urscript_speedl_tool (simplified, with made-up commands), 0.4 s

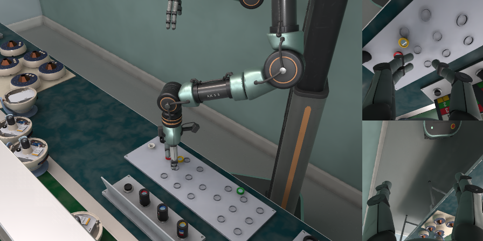R -20 627 1513, 0 100 0, -23 0 -97, 126, tips 0 -75 146, 12 74 147, -12 74 147. L -23 838 895, 0 100 -1, 14 -1 -99, 37, tips 0 28 145, 12 -26 147, -12 -27 147. Base. Camera 893, 0 61 79, 100 -1 0

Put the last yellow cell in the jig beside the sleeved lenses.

right: speedl(in_tool([0.000, -0.001, 0.000, 0.00, 0.00, 0.00]), a=5)
right: rq_move(0)
right: set_thumb([0.000, 0.000, 0.000])
right: set_index([0.000, 0.000, 0.000])
right: set_middle([0.000, 0.000, 0.000])
left: speedl(in_tool([0.069, -0.088, 0.044, 0.01, 0.00, -0.18]), a=5)
left: rq_move(179)
left: set_thumb([0.000, 0.000, 0.000])
left: set_index([0.000, 0.000, 0.000])
left: set_middle([0.000, 0.000, 0.000])
set_base([0.000, 0.000, 0.000])
